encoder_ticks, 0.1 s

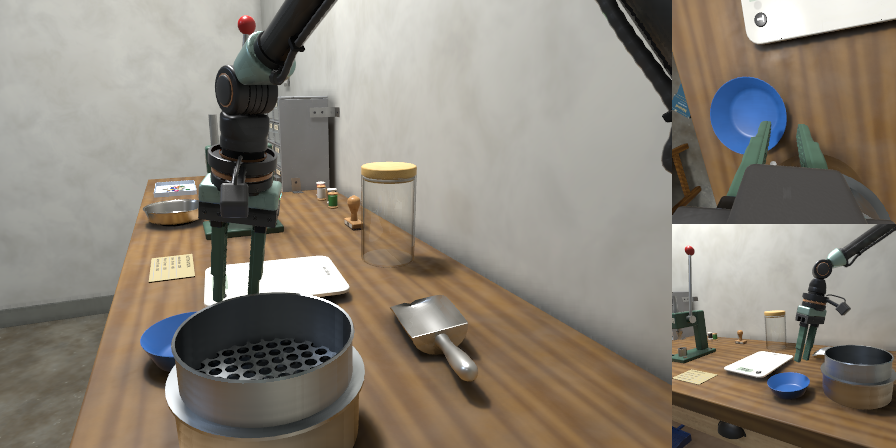R joints -23 29 93 45 41, 468 194 944, 21 9 -97, -29 -94 -15, 28. Camera -53 242 1166, 91 -30 -27, -32 -95 -2
1792,2374,3110,2558,2509,28

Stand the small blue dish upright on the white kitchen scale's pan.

1788,2389,3117,2537,2512,28
